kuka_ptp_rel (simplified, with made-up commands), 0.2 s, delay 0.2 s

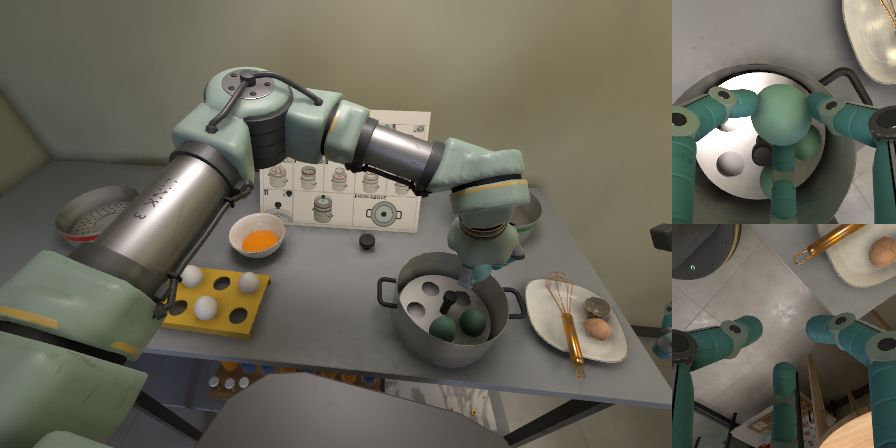R joints 134 70 -121 127 -108 111 -97, 351 -348 217, 0 0 -100, 41 -91 0, 36, tips 0 -26 146, 22 13 147, -22 13 147. L joints 101 1 -100 98 -123 75 -5, 483 -151 146, 30 -29 -91, 3 -95 31, 37, tips 0 25 147, 24 -14 147, -22 -13 146. Torso joints 377. Base. Head 14 44. Camera 105 17 565, 69 17 -70, 24 -97 0

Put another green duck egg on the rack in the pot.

R: GRIP(35.4)
L: PTP_REL {A1 -2.08, A2 0.74, A3 -0.13, A4 1.69, A5 -3.78, A6 -0.87, A7 5.32}
L: GRIP(21.8)
